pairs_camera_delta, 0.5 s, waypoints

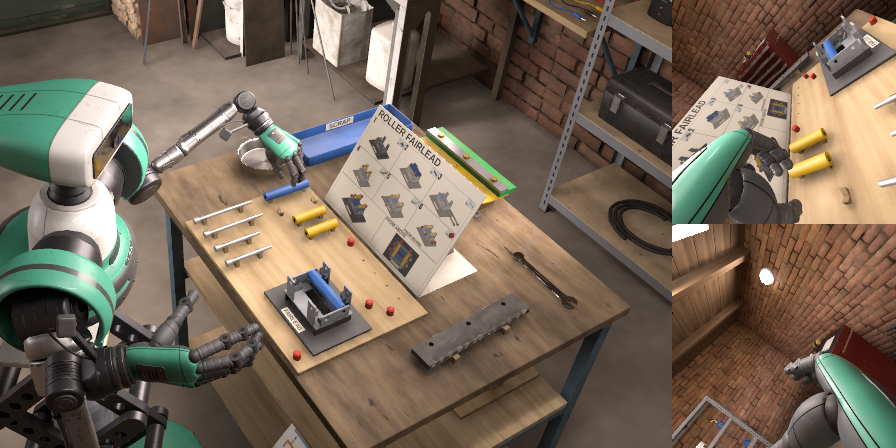R -158 125 1118, 62 -57 54, 78 38 -50, 96, tips 15 -12 123, 21 106 124, 4 106 125, -13 107 122, -28 104 102. L -123 -119 2092, 17 74 65, -78 -30 55, 35, tips 14 -22 124, 24 -71 126, 6 -72 125, -10 -40 66, -21 -39 59. Base. Camera 1417, 8 -75 -66

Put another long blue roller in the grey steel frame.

R: position x=+0 y=+0 z=+0 | L: position x=-18 y=-19 z=+61 rotation rx=-8.0 ry=+17.8 rz=+3.1 grip=-1 thumb thumb_x=+0 thumb_y=+0 thumb_z=+0 index index_x=+0 index_y=+0 index_z=+0 ring ring_x=+0 ring_y=+0 ring_z=-1 little little_x=+0 little_y=+0 little_z=+0 | base forward=+0 left=+0 turn_left=+0.0
